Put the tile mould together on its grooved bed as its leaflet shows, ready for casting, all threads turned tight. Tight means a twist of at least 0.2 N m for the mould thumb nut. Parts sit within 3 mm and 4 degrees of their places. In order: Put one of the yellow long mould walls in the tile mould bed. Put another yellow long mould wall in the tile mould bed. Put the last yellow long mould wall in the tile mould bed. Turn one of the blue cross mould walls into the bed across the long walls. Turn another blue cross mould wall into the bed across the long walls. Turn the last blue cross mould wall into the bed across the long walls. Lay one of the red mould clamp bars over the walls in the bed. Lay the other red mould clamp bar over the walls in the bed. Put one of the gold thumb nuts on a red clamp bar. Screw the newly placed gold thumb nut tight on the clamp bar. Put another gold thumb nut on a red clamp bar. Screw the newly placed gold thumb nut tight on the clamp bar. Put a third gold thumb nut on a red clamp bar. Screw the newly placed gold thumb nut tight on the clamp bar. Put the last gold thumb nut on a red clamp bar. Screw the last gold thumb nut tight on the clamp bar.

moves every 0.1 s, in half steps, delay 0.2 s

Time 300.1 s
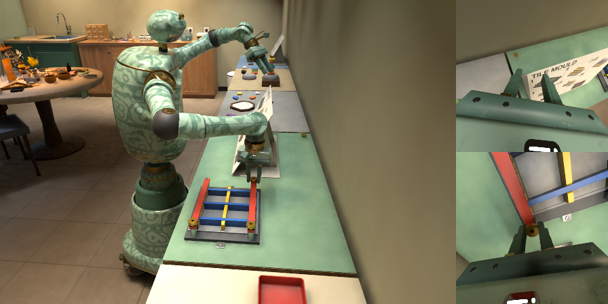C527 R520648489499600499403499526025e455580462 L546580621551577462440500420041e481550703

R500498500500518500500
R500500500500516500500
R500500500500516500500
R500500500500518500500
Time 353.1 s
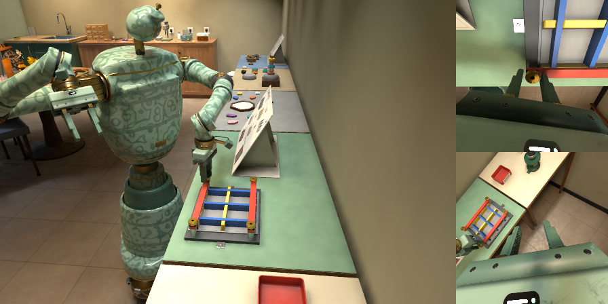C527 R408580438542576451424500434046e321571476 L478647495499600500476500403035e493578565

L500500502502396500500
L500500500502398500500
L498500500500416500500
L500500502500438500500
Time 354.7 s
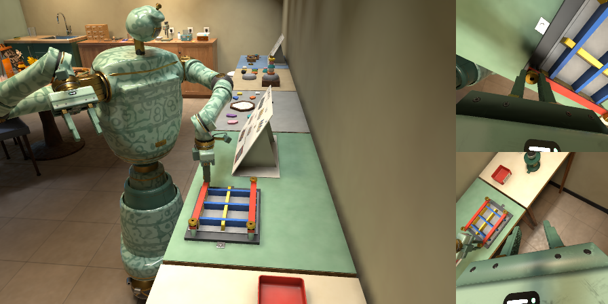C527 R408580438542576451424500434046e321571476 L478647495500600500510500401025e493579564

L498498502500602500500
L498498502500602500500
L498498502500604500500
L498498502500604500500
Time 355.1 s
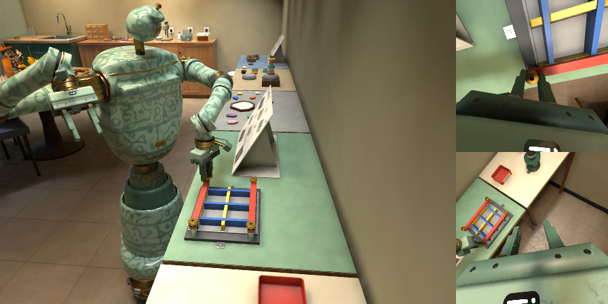C527 R408580438542576451424500434046e321571476 L478647495500600500437500422025e492577564

L498496502500602500500
L498496502500602500500
L498496502500604500500
L498496502500604500500
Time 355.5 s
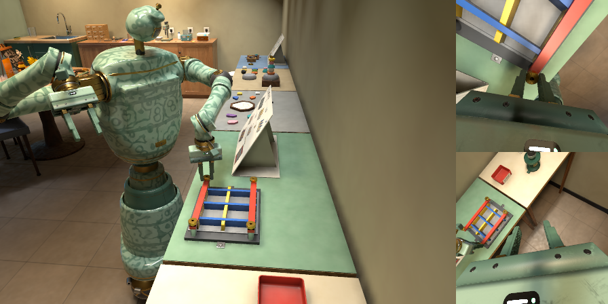C527 R408580438542576451424500434046e321571476 L478647495500600500401500489025e492575564

L498496502500604500500
L498496502500604500500
L498496502500602500500
L498496502500604500500
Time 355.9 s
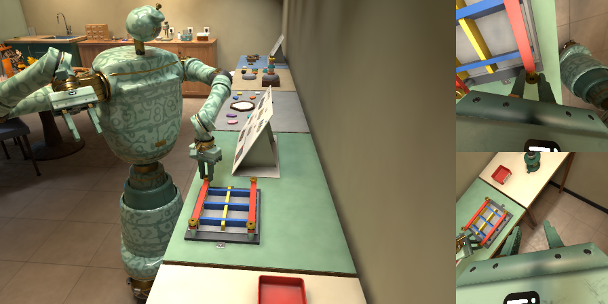C527 R408580438542576451424500434046e321571476 L478647495500600500422500563025e492574564

L498496502500600500500
L498498502500474500500
L500500502500430500500
hold
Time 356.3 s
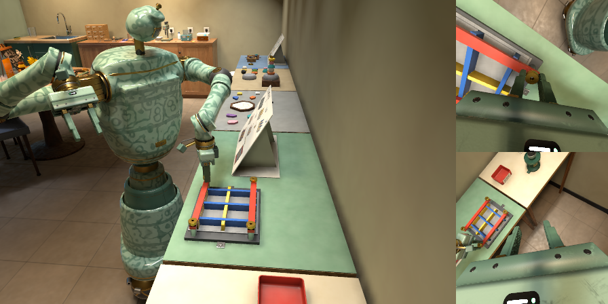C527 R408580438542576451424500434046e321571476 L478647495500600500488500599026e492572563

hold
hold
L500500502500512500500
L500500502500528500500
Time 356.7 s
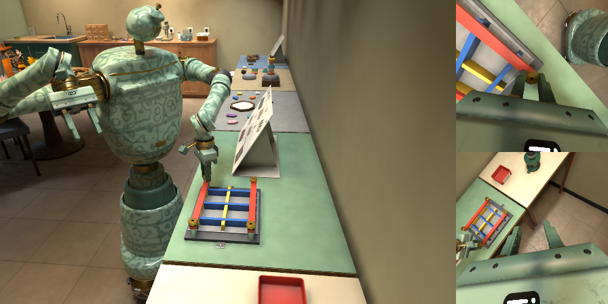C527 R408580438542576451424500434046e321571476 L478647495500600500459500591025e492573563

L500500502500540500500
L500500502500544500500
L500500502500534500500
L500500502500524500500
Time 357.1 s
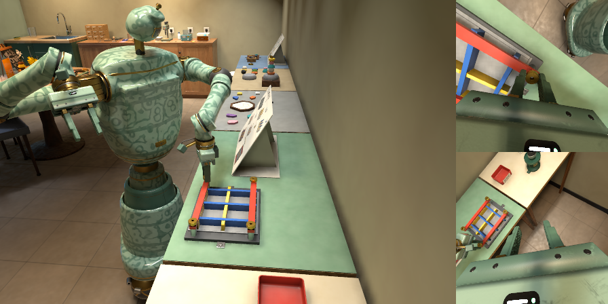C527 R408580438542576451424500434046e321571476 L478647495500600500479500598026e492573563

L498500502500518500500
L498500502500516500500
L498500502500516500500
L498498502500518500500
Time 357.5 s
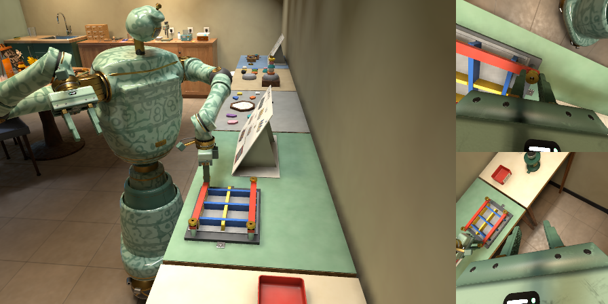C527 R408580438542576451424500434046e321571476 L478647495500600499497501600025e492572564

L500498502500528500500
L500498502500540500500
L498498502500546500500
L498498502500546498500
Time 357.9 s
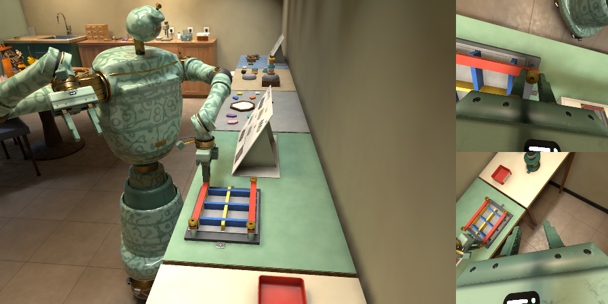C527 R408580438542576451424500434046e321571476 L478647495499600499514501599025e492572564

L498498502502536498500
L500498502502522500500
L500498502500516500500
L500498500500516500500
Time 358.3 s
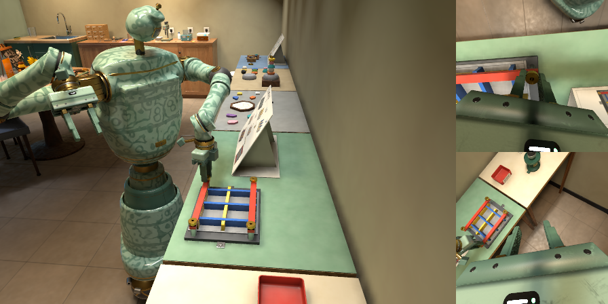C527 R408580438542576451424500434046e321571476 L478647495500600500542500591025e491572563

L500498502500516500500
L500498502500518500500
L500498502500524500500
L500500500500528500500
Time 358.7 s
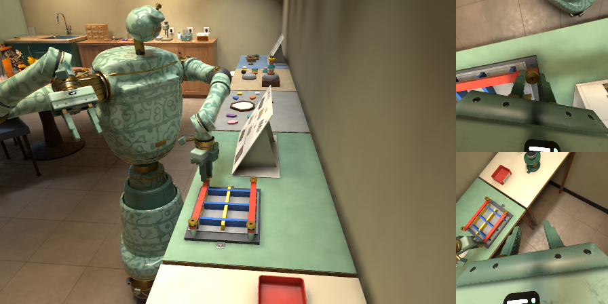C527 R408580438542576451424500434046e321571476 L478647495500600500552500585025e491572563

L500500500500520500500
hold
hold
L498498502500504500521
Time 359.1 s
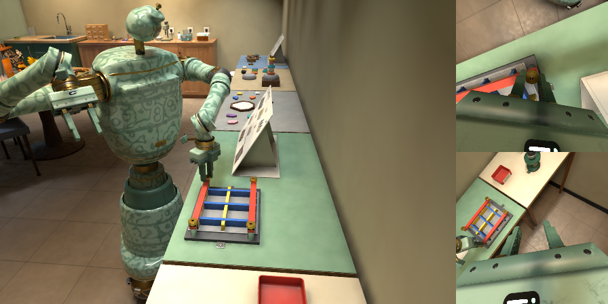C527 R408580438542576451424500434046e321571476 L478647495500600500564500577025e491572563

L498494502
L500482502
L500466502
L500446500
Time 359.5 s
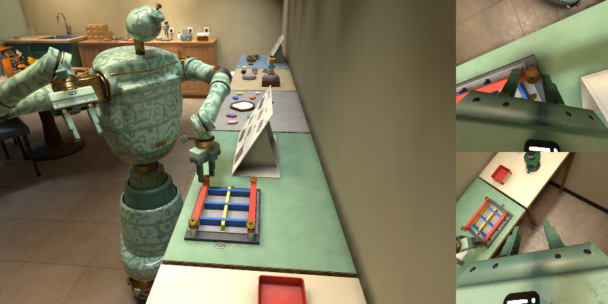C527 R408580438542576451424500434046e321571476 L478646495500600500565500576046e491571563

L500426500
L498420502
L498424502
L498442500
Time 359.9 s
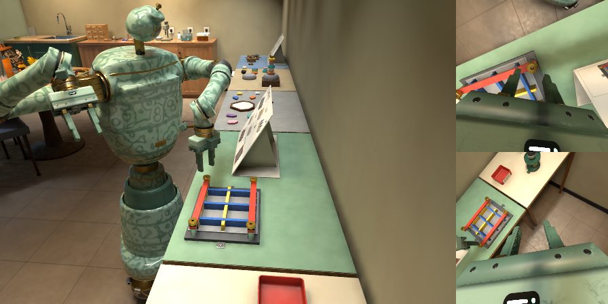C527 R408580438542576451424500434046e321571476 L478633495500600500565500576046e492564564

L500462500
L500482502
hold
hold
